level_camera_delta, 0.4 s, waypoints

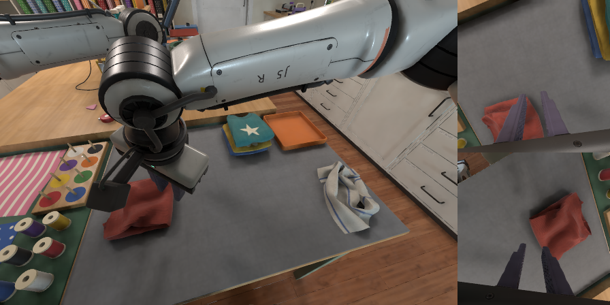R -123 317 198, -19 96 19, -88 -25 39, 31. L -159 323 350, -2 100 -6, 100 2 4, 28. Base. Head 0 46. Camera 1258, 0 72 70, 100 0 0

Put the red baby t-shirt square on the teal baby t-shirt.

R498503492496523505507 L498504495500498501503 B500500500 E500501
